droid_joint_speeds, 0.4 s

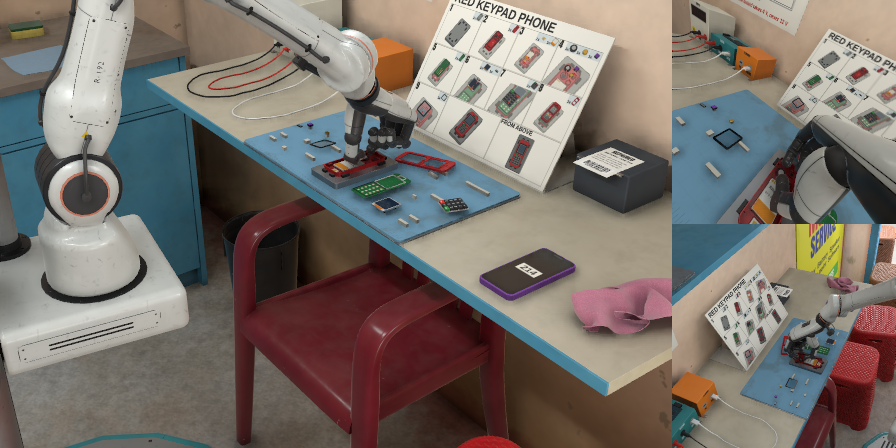R joints 2 12 116 41 36 -71, 617 99 24, -7 17 -98, 92 40 0, 4, tips 24 48 155, 25 85 157, 9 61 102, -14 58 91, -31 56 82. Torso joints 449. Base. Camera -131 -1332 791, 37 79 -49, 90 -44 -2

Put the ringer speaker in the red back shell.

[0.00, -0.06, -0.04, -0.15, 0.08, 0.13, 0.97, 0.000, 0.000, 0.000, 0.000, 0.000, 0.000, 0.000, 0.000, 0.000, 0.000, 0.000, 0.003, 0.002, -0.003, 0.002, 0.000, 0.000, 0.000, 0.000]
